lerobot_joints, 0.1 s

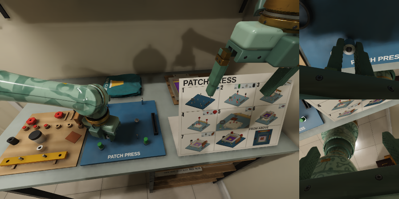R joints 141 47 -97 118 -96 120 -149, 374 -187 325, 0 -1 -100, 1 -100 1, 110. L joints 111 41 -116 124 110 -83 91, 401 166 54, 0 0 -100, -25 -97 0, 19. Torso joints 272. Base. Camera 175 2 490, 71 1 -71, 2 -100 0
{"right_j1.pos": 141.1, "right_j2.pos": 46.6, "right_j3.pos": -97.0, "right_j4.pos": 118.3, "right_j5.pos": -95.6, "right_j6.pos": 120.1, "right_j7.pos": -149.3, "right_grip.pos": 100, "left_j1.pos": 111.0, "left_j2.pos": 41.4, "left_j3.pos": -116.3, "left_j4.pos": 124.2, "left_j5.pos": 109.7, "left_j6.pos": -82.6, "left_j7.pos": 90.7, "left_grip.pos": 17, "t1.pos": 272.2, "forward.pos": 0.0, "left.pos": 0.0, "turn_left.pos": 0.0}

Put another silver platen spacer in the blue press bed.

{"right_j1.pos": 141.1, "right_j2.pos": 46.6, "right_j3.pos": -97.0, "right_j4.pos": 118.3, "right_j5.pos": -95.6, "right_j6.pos": 120.1, "right_j7.pos": -149.3, "right_grip.pos": 100, "left_j1.pos": 110.2, "left_j2.pos": 41.3, "left_j3.pos": -116.5, "left_j4.pos": 124.1, "left_j5.pos": 108.6, "left_j6.pos": -82.1, "left_j7.pos": 90.9, "left_grip.pos": 12, "t1.pos": 272.2, "forward.pos": 0.0, "left.pos": -0.1, "turn_left.pos": 0.0}
